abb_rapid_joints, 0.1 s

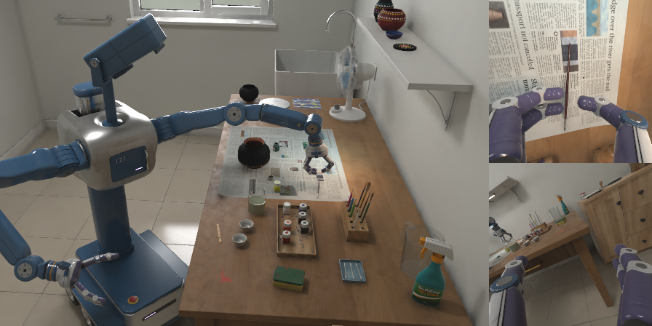R joints 142 68 104 55 -43 -34, 581 -312 45, 67 72 -14, 63 -67 -40, 126, tips 0 -75 146, 12 74 147, -12 74 147. L joints 119 40 31 157 71 6, 605 658 58, 11 17 -98, 76 62 19, 18, tips 0 18 129, 12 -17 131, -12 -16 130. Torso joints 512. Camera 1598 -669 1028, -65 58 -50, 66 75 1
T_ROB_R: MoveAbsJ [142.4,68.0,103.6,54.9,-43.4,-34.2], vmax, fine, tool0;
T_ROB_R: g_MoveTo 126.1;
T_ROB_R: Set_thumb [0.0,-74.9,145.6];
T_ROB_R: Set_index [11.5,73.6,146.7];
T_ROB_R: Set_middle [-11.5,73.6,146.7];
T_ROB_L: MoveAbsJ [119.3,40.2,30.5,157.5,71.4,6.2], vmax, fine, tool0;
T_ROB_L: g_MoveTo 17.7;
T_ROB_L: Set_thumb [0.0,18.2,129.5];
T_ROB_L: Set_index [11.5,-16.9,130.7];
T_ROB_L: Set_middle [-11.5,-16.4,130.2];
Set_torso [512.4];

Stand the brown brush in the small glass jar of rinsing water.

T_ROB_R: MoveAbsJ [142.2,68.0,103.6,55.0,-43.4,-34.4], vmax, fine, tool0;
T_ROB_L: MoveAbsJ [119.2,40.7,32.3,157.2,69.1,6.2], vmax, fine, tool0;
T_ROB_L: g_MoveTo 17.6;
T_ROB_L: Set_thumb [0.0,17.6,128.9];
T_ROB_L: Set_index [11.5,-17.0,130.1];
T_ROB_L: Set_middle [-11.5,-16.6,130.2];
